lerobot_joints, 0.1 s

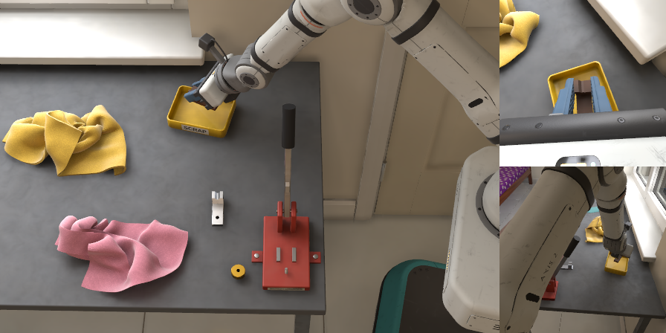R joints 15 50 101 -5 -14 4, 733 -182 72, 67 -16 -73, -25 -97 -1, 22. Torso joints 460. Camera 325 853 1426, 15 -54 -83, -97 -24 -2
{"j1.pos": 15.5, "j2.pos": 49.9, "j3.pos": 100.8, "j4.pos": -4.6, "j5.pos": -14.1, "j6.pos": 4.3, "grip.pos": 20, "t1.pos": 460.4}

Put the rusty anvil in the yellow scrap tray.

{"j1.pos": 15.5, "j2.pos": 50.6, "j3.pos": 101.2, "j4.pos": -4.3, "j5.pos": -15.8, "j6.pos": 3.5, "grip.pos": 0, "t1.pos": 460.5}
